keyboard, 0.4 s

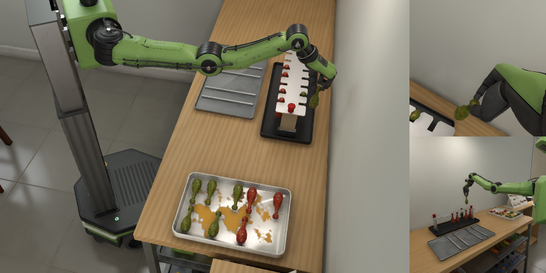R 381 937 1068, 0 100 1, 97 0 -25, 4, tips 16 32 124, 17 58 126, 6 45 62, -10 43 56. Base. Camera 1200, -1 74 67, 100 1 0

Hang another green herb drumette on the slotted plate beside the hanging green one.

> a1 s2 x4 B 0 0 3.1
